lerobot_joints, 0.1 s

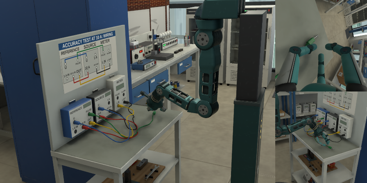R joints 13 -6 116 -9 -66 109, 423 -203 855, 17 -78 -60, -79 -47 40, 29, tips 0 -23 152, 20 11 152, -19 11 152. Torso joints 676. Base. Camera -275 1485 1535, 42 -86 -30, -90 -43 -5
{"j1.pos": 12.8, "j2.pos": -6.4, "j3.pos": 116.0, "j4.pos": -9.1, "j5.pos": -66.3, "j6.pos": 109.2, "grip.pos": 19, "thumb_x.pos": 0.0, "thumb_y.pos": -22.5, "thumb_z.pos": 152.1, "index_x.pos": 19.6, "index_y.pos": 11.3, "index_z.pos": 152.4, "middle_x.pos": -19.5, "middle_y.pos": 11.2, "middle_z.pos": 152.3, "t1.pos": 675.7, "forward.pos": 0.0, "left.pos": 0.0, "turn_left.pos": 0.0}

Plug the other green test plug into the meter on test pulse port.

{"j1.pos": 12.6, "j2.pos": -5.3, "j3.pos": 114.4, "j4.pos": -9.4, "j5.pos": -65.8, "j6.pos": 109.7, "grip.pos": 19, "thumb_x.pos": 0.0, "thumb_y.pos": -22.1, "thumb_z.pos": 152.3, "index_x.pos": 19.3, "index_y.pos": 11.0, "index_z.pos": 152.5, "middle_x.pos": -19.1, "middle_y.pos": 11.2, "middle_z.pos": 151.9, "t1.pos": 675.7, "forward.pos": 0.1, "left.pos": 0.0, "turn_left.pos": 0.0}
